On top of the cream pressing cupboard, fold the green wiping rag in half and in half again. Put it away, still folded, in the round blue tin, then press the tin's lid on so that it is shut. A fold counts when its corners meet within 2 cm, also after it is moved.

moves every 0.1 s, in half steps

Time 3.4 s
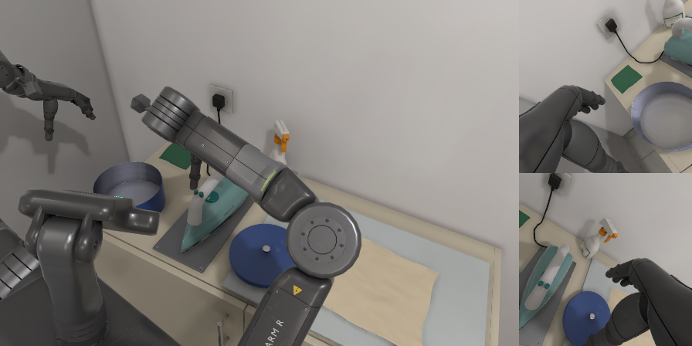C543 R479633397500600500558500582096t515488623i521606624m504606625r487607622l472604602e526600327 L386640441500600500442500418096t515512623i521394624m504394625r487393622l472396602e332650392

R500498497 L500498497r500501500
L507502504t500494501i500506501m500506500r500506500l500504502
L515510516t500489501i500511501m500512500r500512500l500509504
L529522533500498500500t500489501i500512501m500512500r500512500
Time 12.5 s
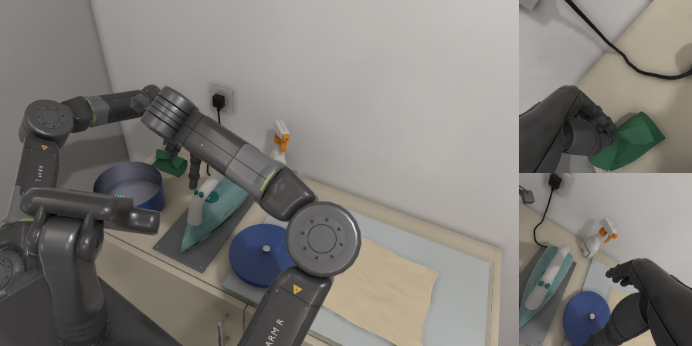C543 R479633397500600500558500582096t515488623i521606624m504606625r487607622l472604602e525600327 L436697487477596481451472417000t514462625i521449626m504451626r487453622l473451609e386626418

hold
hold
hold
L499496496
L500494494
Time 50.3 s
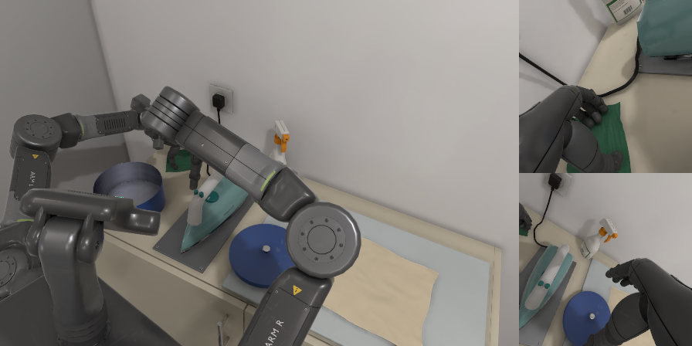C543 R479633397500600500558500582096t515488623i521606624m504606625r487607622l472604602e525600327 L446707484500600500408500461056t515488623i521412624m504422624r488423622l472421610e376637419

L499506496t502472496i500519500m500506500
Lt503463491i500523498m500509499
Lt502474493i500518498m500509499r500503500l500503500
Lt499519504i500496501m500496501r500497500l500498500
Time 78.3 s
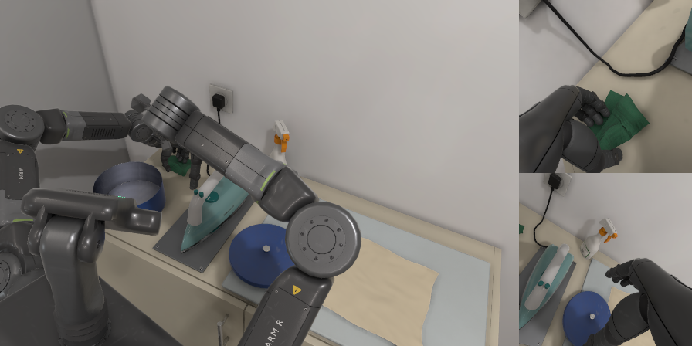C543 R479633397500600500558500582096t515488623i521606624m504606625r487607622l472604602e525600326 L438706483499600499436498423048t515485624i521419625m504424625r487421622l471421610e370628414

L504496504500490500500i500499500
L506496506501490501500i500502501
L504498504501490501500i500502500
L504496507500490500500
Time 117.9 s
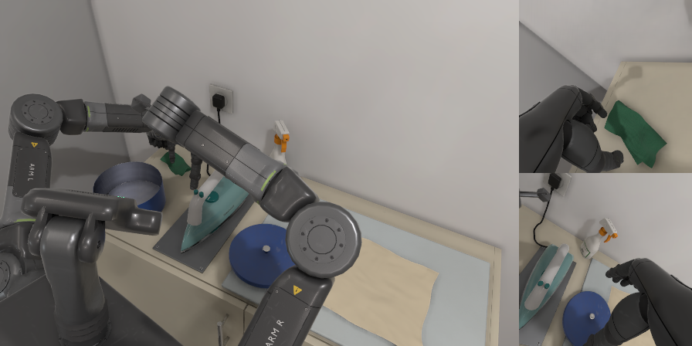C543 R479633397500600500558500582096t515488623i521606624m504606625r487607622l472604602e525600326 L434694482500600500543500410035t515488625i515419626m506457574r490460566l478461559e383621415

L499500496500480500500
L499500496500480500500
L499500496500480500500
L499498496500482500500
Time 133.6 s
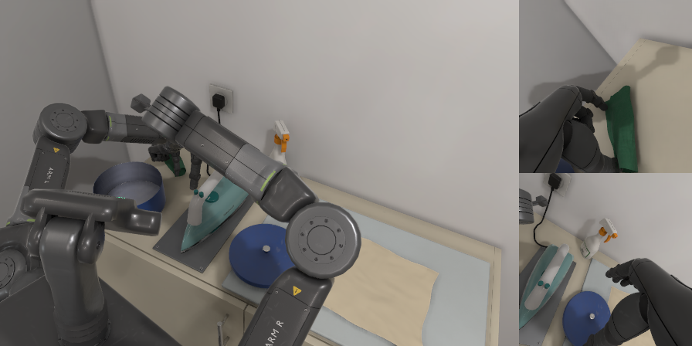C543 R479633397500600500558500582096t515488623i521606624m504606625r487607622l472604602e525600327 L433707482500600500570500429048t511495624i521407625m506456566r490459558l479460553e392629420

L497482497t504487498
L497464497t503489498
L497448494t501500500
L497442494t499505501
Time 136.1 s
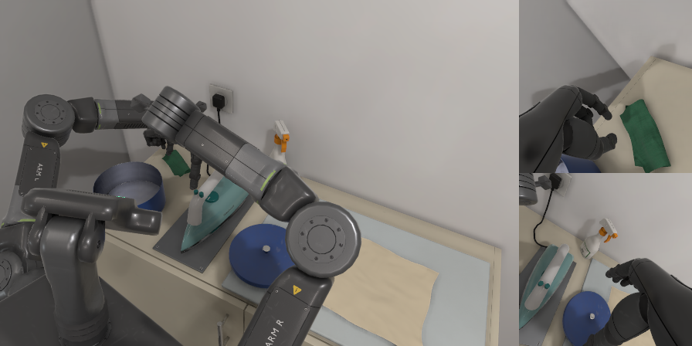C543 R479633397500600500558500582096t515488623i521606624m504606625r487607622l472604602e525600326 L432691481500600500570500429005t516462624i522428627m506456566r490459558l479460553e389621416

Li499510499
Li499510499
hold
hold
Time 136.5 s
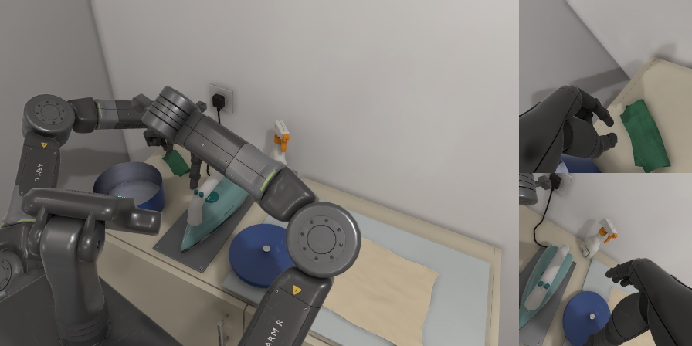C543 R479633397500600500558500582096t515488623i521606624m504606625r487607622l472604602e525600326 L432691481500600500570500429000t516463625i521439626m506456566r490459558l479460553e389621416

hold
hold
L500498497500506500500
L500498500500512500500
L499498504500522500500
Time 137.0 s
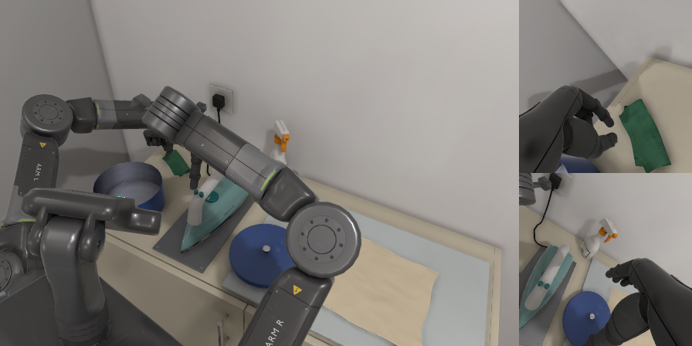C543 R479633397500600500558500582096t515488623i521606624m504606625r487607622l472604602e525600326 L432691482500600500566500425000t516462625i521439626m506456566r490459558l479460553e388621416

L498498510500530500500
L497498511500536500500
L497500511500540500500
L498500513501542499500
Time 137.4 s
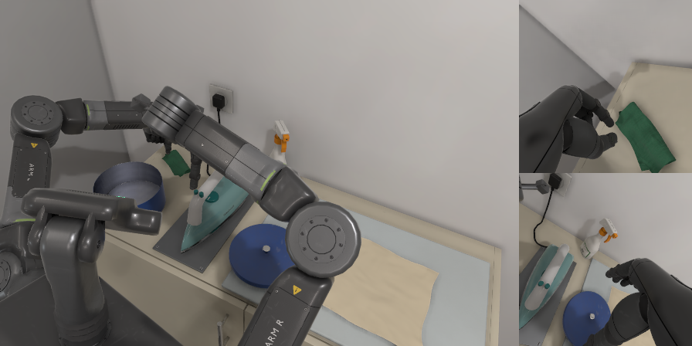C543 R479633397500600500558500582096t515488623i521606624m504606625r487607622l472604602e525600326 L431692484499600500547500412000t516462625i521439626m506456566r490459558l479460553e382622416

L498500513501542499500
L498500513501540499500
L497500511500542500500
L497502511500542500500
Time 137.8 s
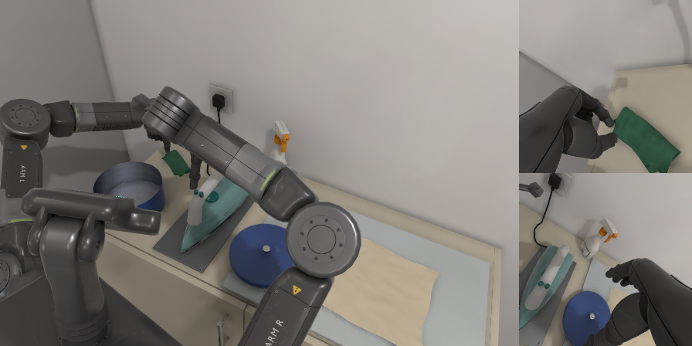C543 R479633397500600500558500582096t515488623i521606624m504606625r487607622l472604602e525600326 L431692487500600500521500402000t516462625i521439626m506456566r490459558l479460553e376624415

L497502511500542500500
L498502513501540499500
L498502513501540499500
L497502511500542500500
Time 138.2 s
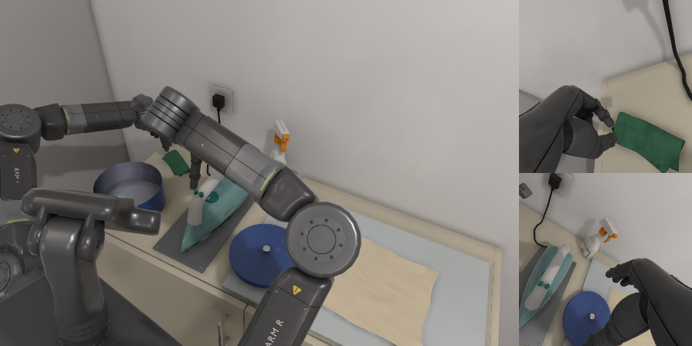C543 R479633397500600500558500582096t515488623i521606624m504606625r487607622l472604602e525600326 L431693490500600500498500400000t516462625i521439626m506456566r490459558l479460553e370627414

L498502510500542500500
L498502510500542500500
L498504510500542500500
L498504510500540500500
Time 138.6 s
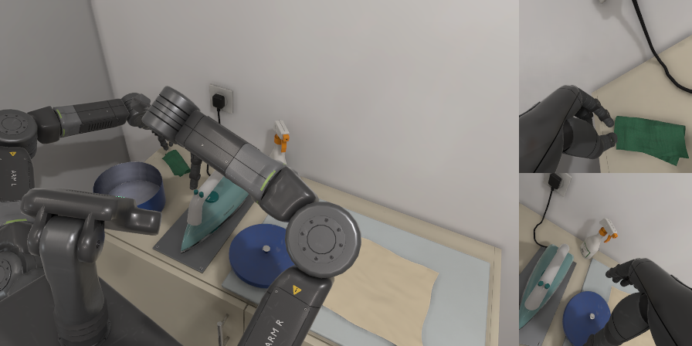C543 R479633397500600500558500582096t515488623i521606624m504606625r487607622l472604602e525600326 L430695492500600500467499406000t516462625i521439626m506456566r490459558l479460553e367631414

L497504511501540499500
L498504510501542499500
L497506511500542500500
L498506510500542500500
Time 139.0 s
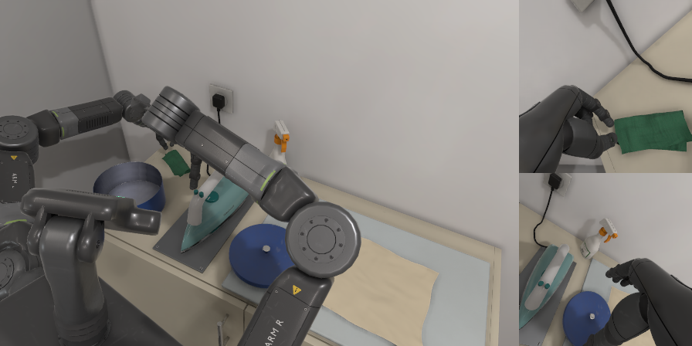C543 R479633397500600500558500582096t515488623i521606624m504606625r487607622l472604602e525600326 L430696495500600499443500418000t516462625i521439626m506456566r490459558l479460553e366635415

L498506510500542500500
L498506510500542500500e518524513
L498506510501542501500e527514513
L500504508503540500500e528510512
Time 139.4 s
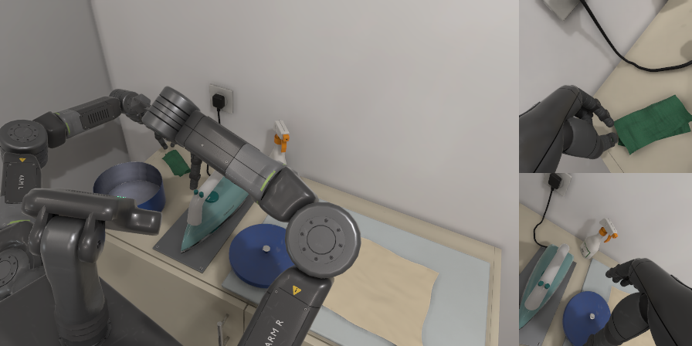C543 R479633397500600500558500582096t515488623i521606624m504606625r487607622l472604602e525600326 L429698497500600499423499436000t516462625i521439626m506456566r490459558l479460553e369640418

L498504507501536499500
L499504504500528500500
L499502501500520500500e525508512
hold
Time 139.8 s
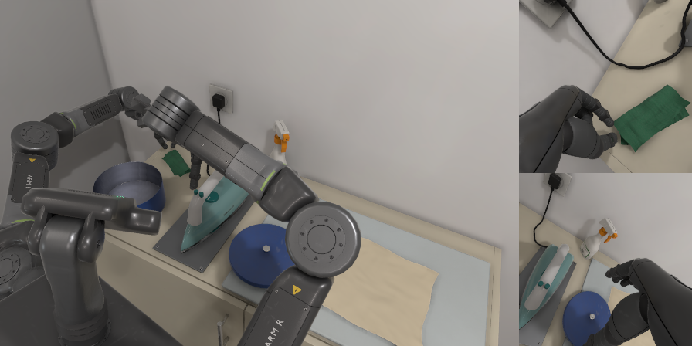C543 R479633397500600500558500582096t515488623i521606624m504606625r487607622l472604602e525600326 L429699499500600499414500449000t516462625i521439626m506456566r490459558l479460553e374642419

hold
L500496497
hold
L500498497
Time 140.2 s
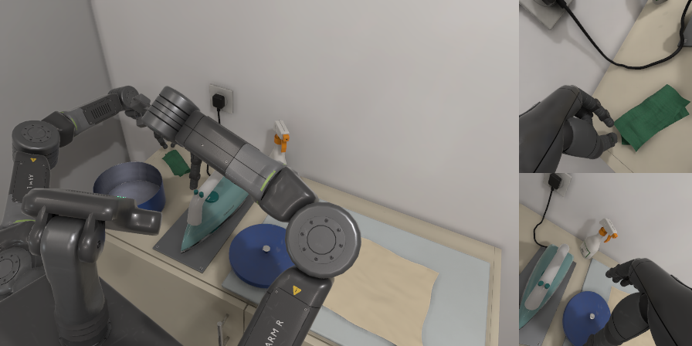C543 R479633397500600500558500582096t515488623i521606624m504606625r487607622l472604602e525600326 L429699499500600500413500450000t516462625i521439626m506456566r490459558l479460553e374641420

L500502494501504499500
L499508493504512493500
L497514491504516490500
L497516491504512493500
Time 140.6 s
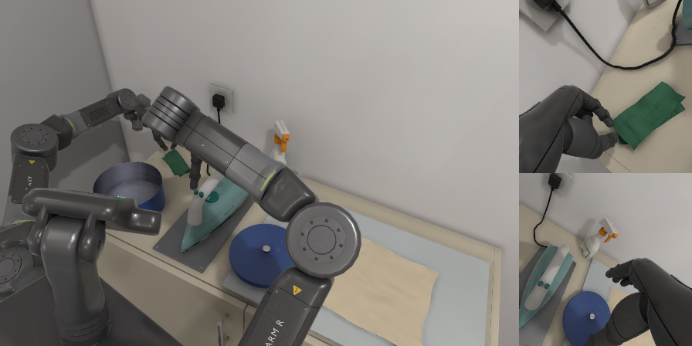C543 R479633397500600500558500582096t515488623i521606624m504606625r487607622l472604602e525600326 L429701498504600501410505457000t516462625i521439626m506456566r490459558l479460553e373643419

L500516492501506496500
L501514496501502499500
L500514497
L500512497
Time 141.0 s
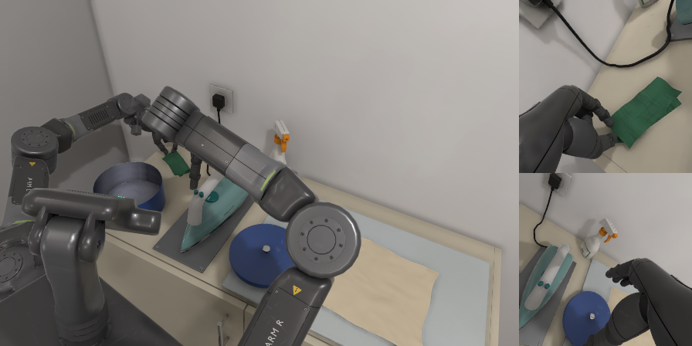C543 R479633397500600500558500582096t515488623i521606624m504606625r487607622l472604602e525600326 L429704498505600502409506458000t516462625i521439626m506456566r490459558l479460553e372646420

L500514497
L500514497e508502503
L500510497e508500503
Le504496499
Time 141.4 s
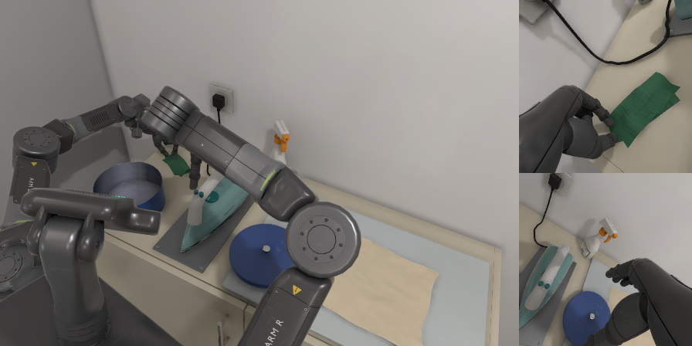C543 R479633397500600500558500582096t515488623i521606624m504606625r487607622l472604602e525600326 L429707498506600502409506458000t516462625i521440626m506456566r490459558l479460553e373646420

Lt499500500
hold
Lt498500500
Li500494500
Lt498500499
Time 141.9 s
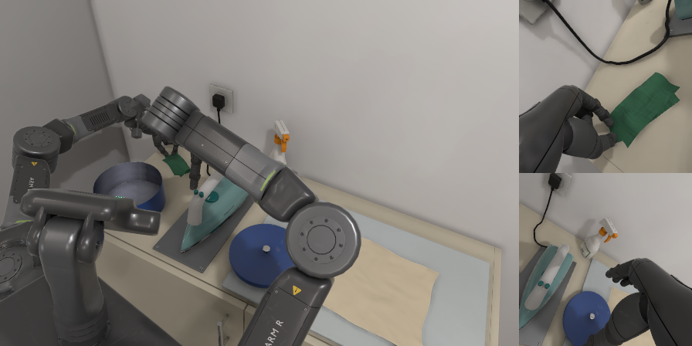C543 R479633397500600500558500582096t515488623i521606624m504606625r487607622l472604602e525600326 L429707498506600502409506458000t516462625i521439626m506456566r490459558l479460553e373645420

Lt497500499i500494500
Li500493500
Lt497500500i500492500
Lt498499500
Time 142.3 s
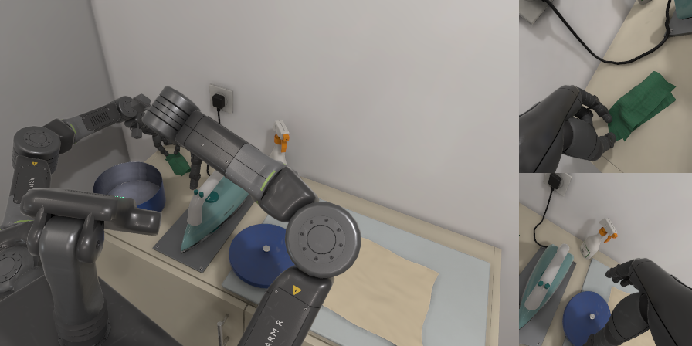C543 R479633397500600500558500582096t515488623i521606624m504606625r487607622l472604602e525600326 L429707498506600502409506458003t514462624i521430625m506456566r490459558l479460553e373645420

hold
Lt498498501
hold
hold
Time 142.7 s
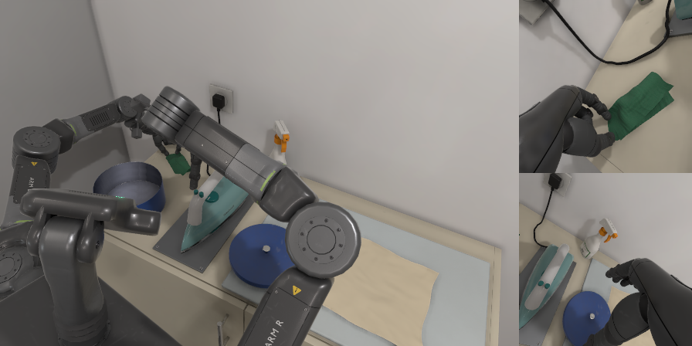C543 R479633397500600500558500582096t515488623i521606624m504606625r487607622l472604602e525600326 L429707498506600502409506458003t513459625i521427625m506456566r490459558l479460553e373645420

L500502497t499501500
Lt499503499
Lt498509500
Lt498511500
Lt498509500
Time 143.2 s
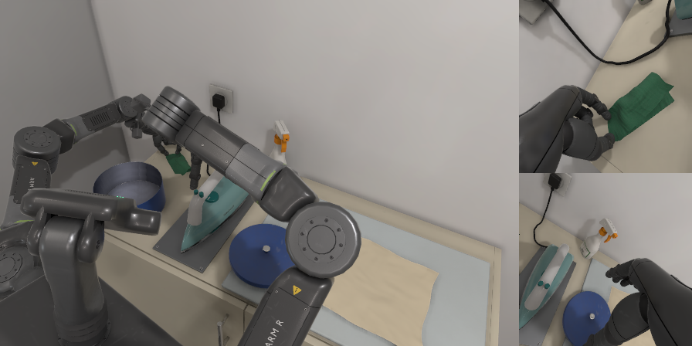C543 R479633397500600500558500582096t515488623i521606624m504606625r487607622l472604602e525600326 L429707498506600502409506458006t512463623i521427625m506456566r490459558l479460553e373646420

Lt499504500
Lt501498500
Lt502493500
hold
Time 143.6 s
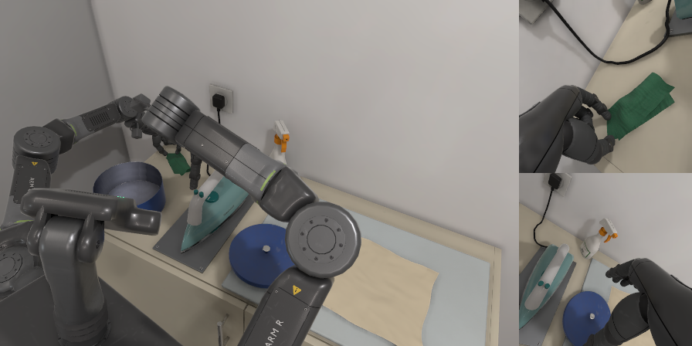C543 R479633397500600500558500582096t515488623i521606624m504606625r487607622l472604602e525600326 L429707498506600502409506458007t512464623i521427625m506456566r490459558l479460553e373645420

L501502496499500504500
L503500497496500507500t501497499
hold
hold
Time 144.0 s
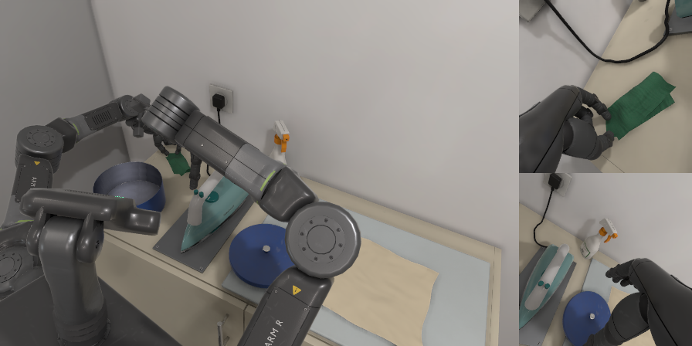C543 R479633397500600500558500582096t515488623i521606624m504606625r487607622l472604602e525600326 L429707498503600501409503458002t514458622i521427625m506456566r490459558l479460553e375645420

hold
L499500496501500501500
hold
hold
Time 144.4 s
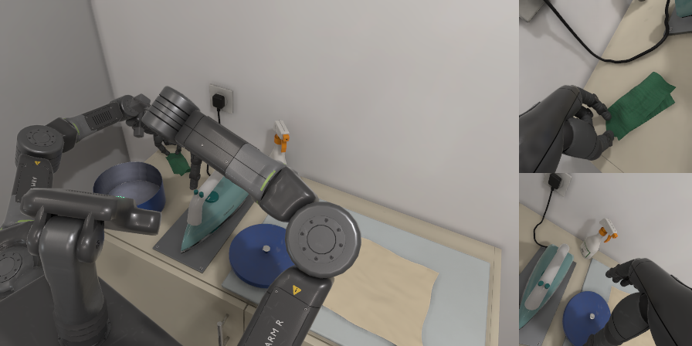C543 R479633397500600500558500582096t515488623i521606624m504606625r487607622l472604602e525600326 L429707498503600501409503458001t514458622i521427625m506456566r490459558l479460553e374645420

hold
hold
hold
L500496497500500500500
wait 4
Li500497500
Li500489500
hold
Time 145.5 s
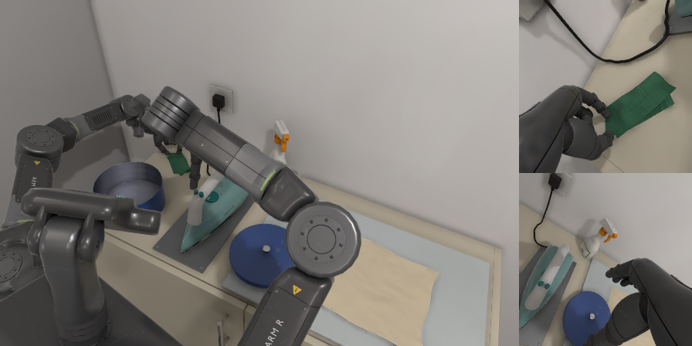C543 R479633397500600500558500582096t515488623i521606624m504606625r487607622l472604602e525600326 L429707498503600501409503458004t514458622i521421626m506456566r490459558l479460553e374645420

hold
hold
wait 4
L501486496
L501472496
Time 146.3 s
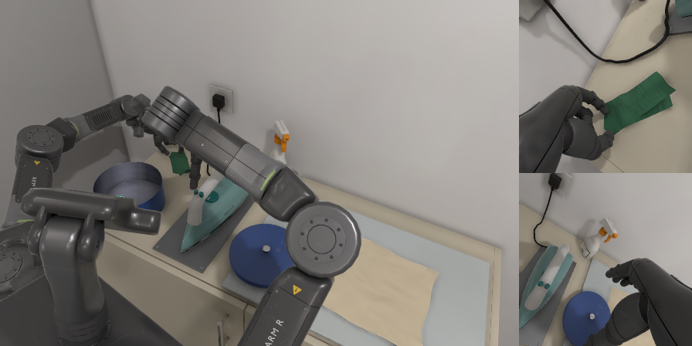C543 R479633397500600500558500582096t515488623i521606624m504606625r487607622l472604602e525600326 L429707498503600501409503458007t514458622i521416625m506456566r490459558l479460553e374645420

L504458493500496503500
L507454490500492503500
L510458487499490504500
L509468486499490504500
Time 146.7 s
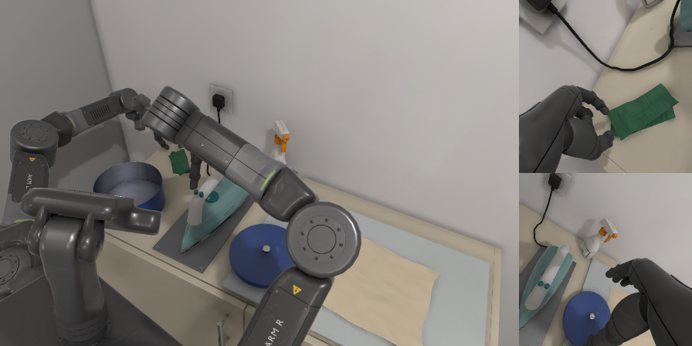C543 R479633397500600500558500582096t515488623i521606624m504606625r487607622l472604602e525600326 L430699497501600501411501454007t514458622i521416625m506456566r490459558l479460553e373640419

L507480490
L503490494
hold
hold
Lt500520502i500510500m499501505
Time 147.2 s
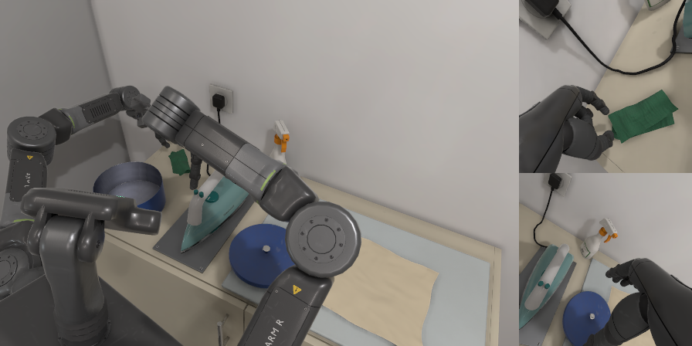C543 R479633397500600500558500582096t515488623i521606624m504606625r487607622l472604602e525600326 L431697496500600500412500452007t514458622i521416625m506456566r490459558l479460553e373638419

Lt499530504m500499507
Lt497536503m500499507
Lt496534499m500498507
Lt496528496m500498507
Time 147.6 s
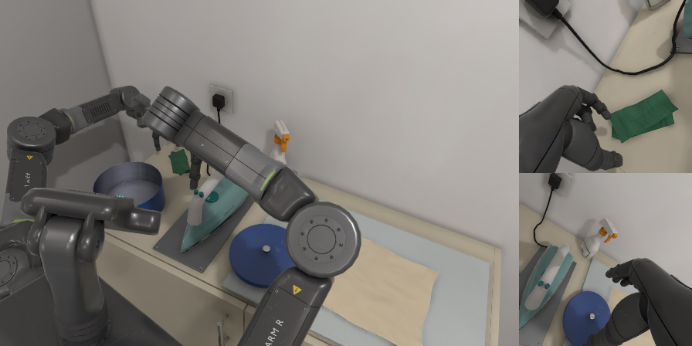C543 R479633397500600500558500582096t515488623i521606624m504606625r487607622l472604602e525600326 L431697496500600500412500452039t511495626i521426625m506455574r490459558l479460553e373638419

Lt497524494m500498507
Lt498518494m500499506
Lt499512495m500501504
Lm500501504
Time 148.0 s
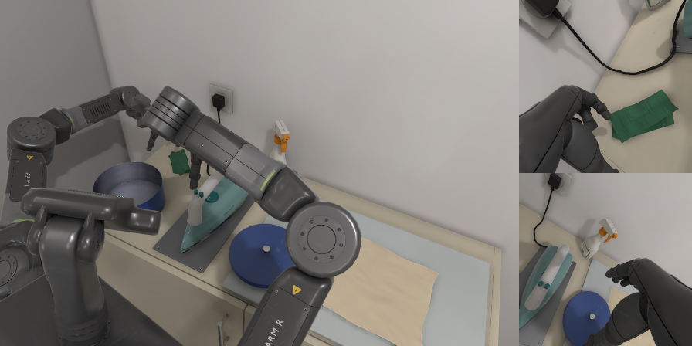C543 R479633397500600500558500582096t515488623i521606624m504606625r487607622l472604602e525600326 L431697496500600500412500452065t508520619i521426625m506454582r490459558l479460553e373638419

Lm500501504
Lm500501504
Lm499501504
Lm499501504
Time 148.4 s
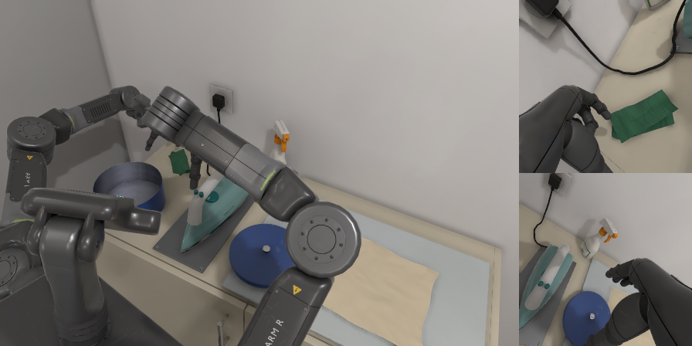C543 R479633397500600500558500582096t515488623i521606624m504606625r487607622l472604602e525600326 L431697496500600500412500452067t508523618i521426625m506456587r490459558l479460553e373638419

Lm500501504
Lm500501504
L501496496m500501504
Lm500500504
Lm500500504
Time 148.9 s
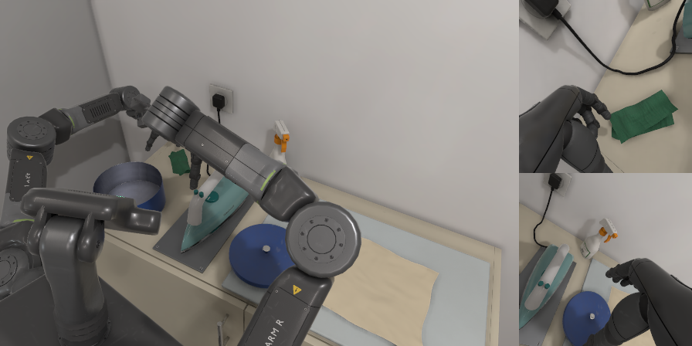C543 R479633397500600500558500582096t515488623i521606624m504606625r487607622l472604602e525600326 L431697496500600500412500452066t508523618i521426625m505457595r490459558l479460553e373638419

L500496497m500500504
Lm500500504
Lm500500504
Lm500501503r499501506
Lm500498505
Lm500498505r499500507
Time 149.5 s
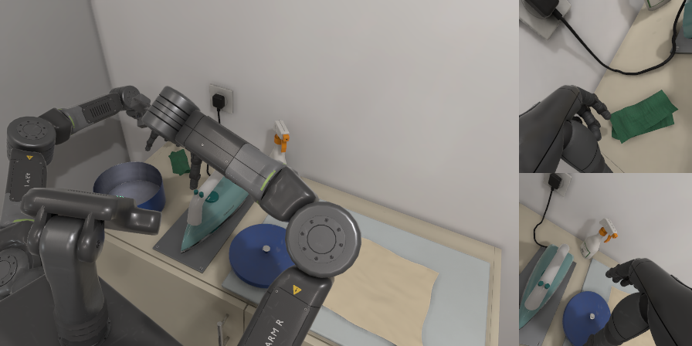C543 R479633397500600500558500582096t515488623i521606624m504606625r487607622l472604602e525600326 L431697496500600500412500452066t508523618i521426625m506456602r490460563l479460553e373638419

Lm499497505r500501506
Lm499498504
Lm499499504r500502504
Lm500499504r500502504
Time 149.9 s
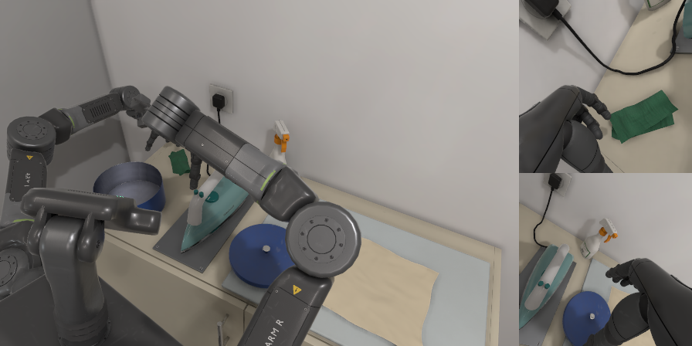C543 R479633397500600500558500582096t515488623i521606624m504606625r487607622l472604602e525600326 L431697496500600500412500452068t508523618i521426625m505454608r490462569l479460553e373638419

Lm500499504
Lm500498504r500502504
Lm500498504r500502504
Lm500498504
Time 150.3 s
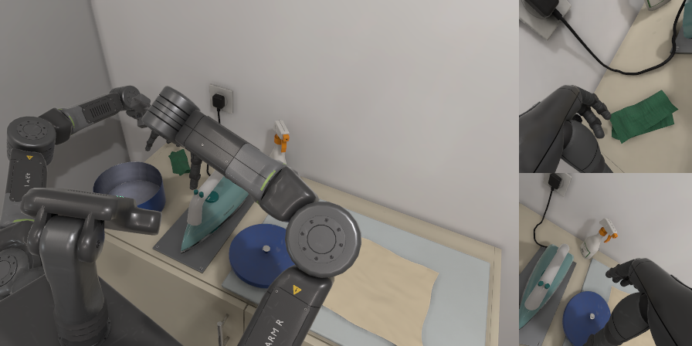C543 R479633397500600500558500582096t515488623i521606624m504606625r487607622l472604602e525600326 L431697496500600500412500452069t508523618i521426625m505451614r490465575l479460553e373638419

Lm500498504r501501504
Lm500498504r501501504
Lm500498504
Lm500493505r499496509
Lm500492505r499496509
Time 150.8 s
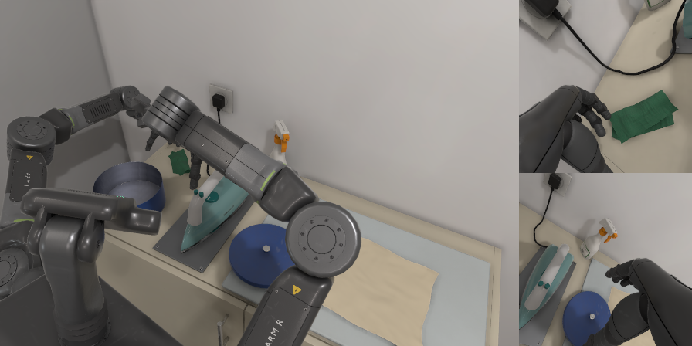C543 R479633397500600500558500582096t515488623i521606624m504606625r487607622l472604602e525600326 L431697496500600500412500452070t508523618i521426625m505449619r491466579l479460553e373638419

Lm499493505r499495509
Lm499495504r500497507
Lr500498506
Lr500499505
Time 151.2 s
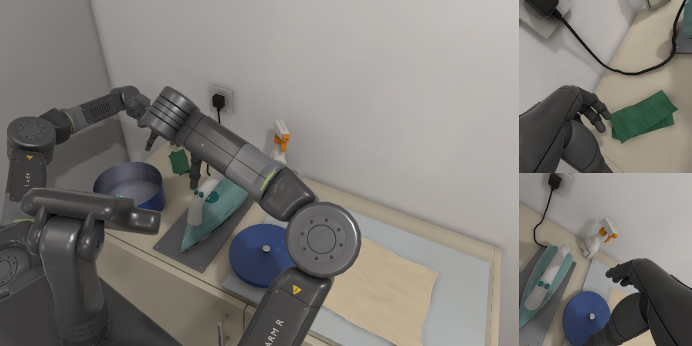C543 R479633397500600500558500582096t515488623i521606624m504606625r487607622l472604602e525600326 L431697496500600500412500452075t508523618i521426625m504440625r490460591l479460553e373638419

Lr500499504
Lr500499504
Lr500499504
Lr500500504
Lr499500504
Lr499499504
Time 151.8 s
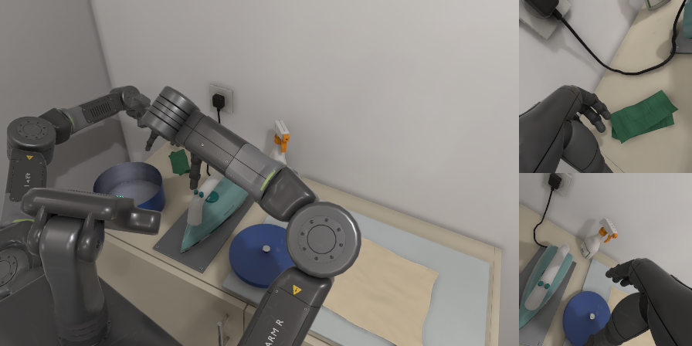C543 R479633397500600500558500582096t515488623i521606624m504606625r487607622l472604602e525600326 L431697496500600500412500452075t508523618i521426625m504439625r490459599l479460553e373638419

Lr500499504
Li500494500r500498504
Lr500498504
Lr500498504
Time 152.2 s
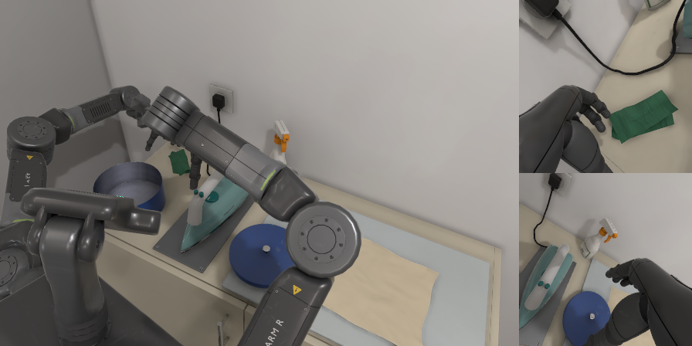C543 R479633397500600500558500582096t515488623i521606624m504606625r487607622l472604602e525600326 L431697496500600500412500452077t508523618i521422625m504439625r489457604l479460553e373638419

Lr500499504
Lr500498504
Lr500498504
Lr500498504
Lr499498504
Lr499498504
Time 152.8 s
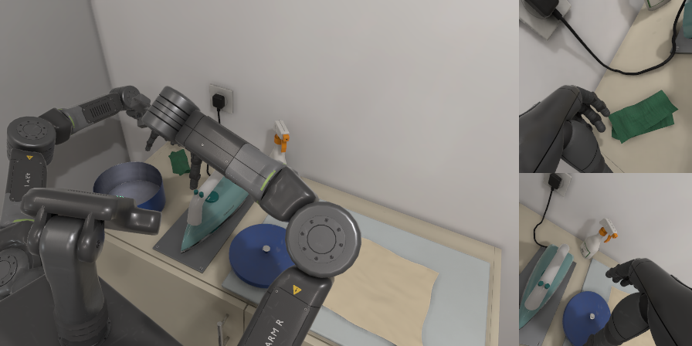C543 R479633397500600500558500582096t515488623i521606624m504606625r487607622l472604602e525600326 L431697496500600500412500452078t508523618i521420625m504439625r489454612l479460553e373638419

Lr499497504
Lr500497504
Lr500497503
Lr500497503
L500498497r499497503
L497508497497500497500r499497503
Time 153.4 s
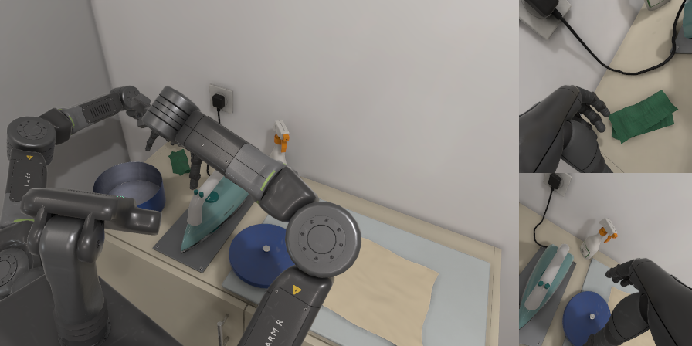C543 R479633397500600500558500582096t515488623i521606624m504606625r487607622l472604602e525600326 L431697496500600500412500452078t508523618i521420625m504439625r488448620l479460553e373638419

L496518499494500497500r500497503
L494524500493498496500
L499522499
L497520497
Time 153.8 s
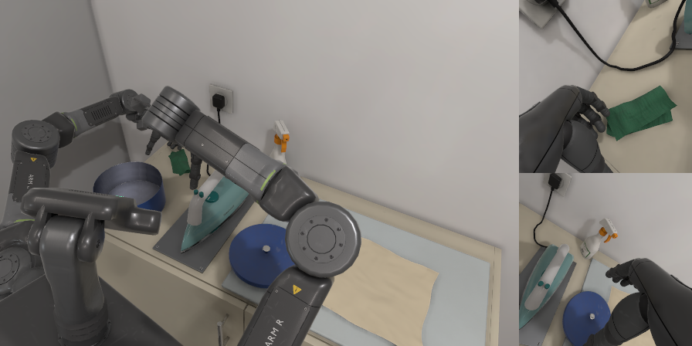C543 R479633397500600500558500582096t515488623i521606624m504606625r487607622l472604602e525600326 L430702496502600497413500451078t508523618i521420625m504439625r488445622l479460553e374641419

L499516496
L500516497
L501514496
L501514496
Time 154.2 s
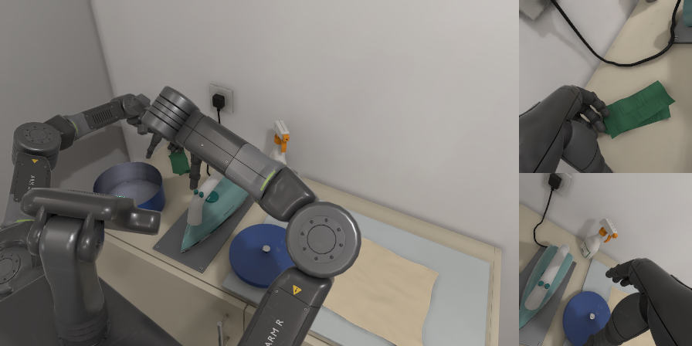C543 R479633397500600500558500582096t515488623i521606624m504606625r487607622l472604602e525600326 L430705496502600497413500451078t508523618i521420625m504439625r488445622l479460553e374643420

L500514497
hold
hold
L500500497
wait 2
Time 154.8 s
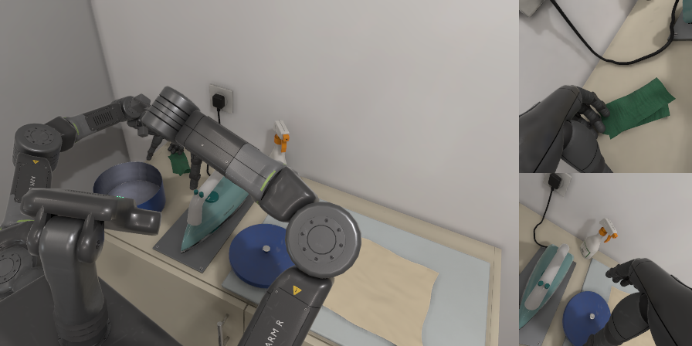C543 R479633397500600500558500582096t515488623i521606624m504606625r487607622l472604602e525600326 L430707496502600497413501451077t508523618i521420625m504440625r488445622l479460553e374644420

L500502497494500497500
L499502499492500494500
hold
L499502496
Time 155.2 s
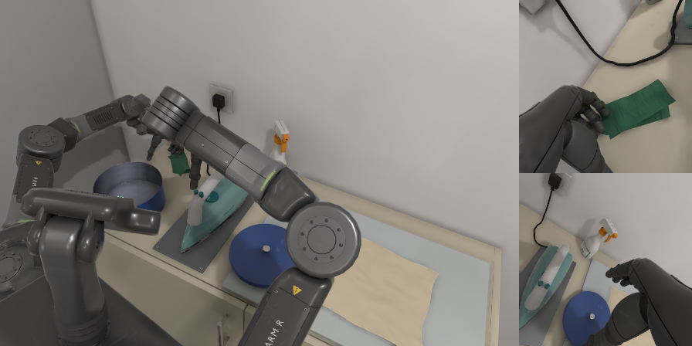C543 R479633397500600500558500582096t515488623i521606624m504606625r487607622l472604602e525600326 L430707496505600493413501451077t508523618i521420625m504441624r488445622l479460553e375645420

Lm501497502
Lm501496503
Lm502495503
Li500488500m501494503
Li500493501m500493503
Li500495501m498492503
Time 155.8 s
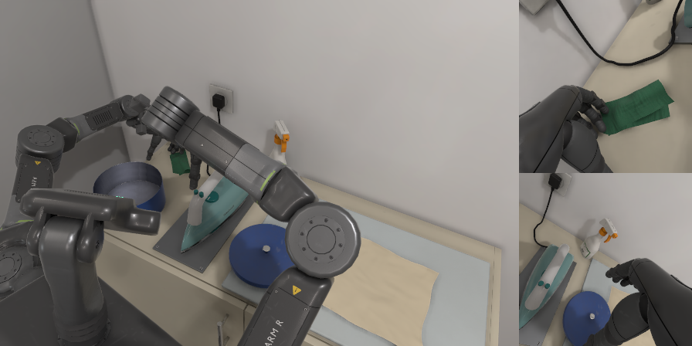C543 R479633397500600500558500582096t515488623i521606624m504606625r487607622l472604602e525600326 L430707496505600494413502451082t508523618i521412626m505440625r488445622l479460553e375645420

Li500498501m497492503
Li500496500m496492503
Li500495500m497492503
Li500495500
